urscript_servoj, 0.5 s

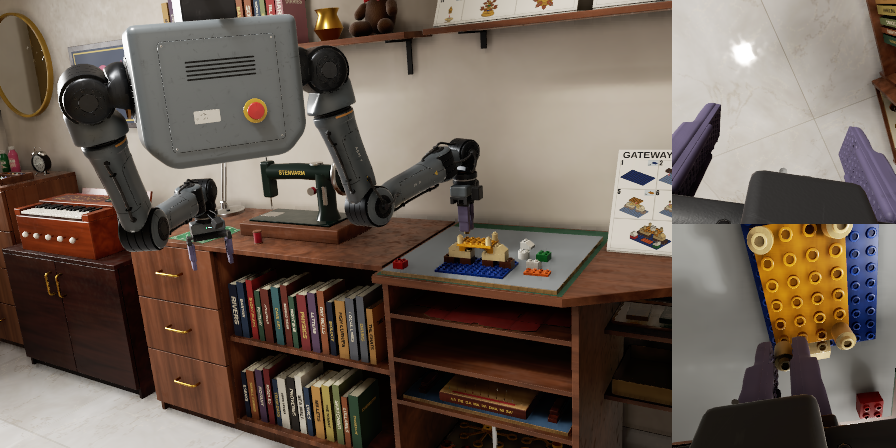R joints 0 11 68 96 15 -107 61, 166 -674 878, 1 0 -100, -59 81 0, 14. L joints 15 -9 -29 79 -5 -97 35, 463 -12 829, 0 0 -100, 0 -100 0, 94. Torso joints 497. Base. Camera -1371 257 1367, 91 -33 -25, -36 -93 -9
servoj([-0.0026, 0.1923, 1.1918, 1.6816, 0.2704, -1.8671, 1.0583]) # right
rq_move(217) # right
servoj([0.2653, -0.1628, -0.5034, 1.3776, -0.0852, -1.6879, 0.6115]) # left
rq_move(0) # left
set_torso([0.497])
set_base([0.000, 0.000, 0.0000])

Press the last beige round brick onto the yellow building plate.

servoj([-0.0026, 0.1891, 1.1939, 1.6711, 0.2702, -1.8529, 1.0553]) # right
rq_move(254) # right
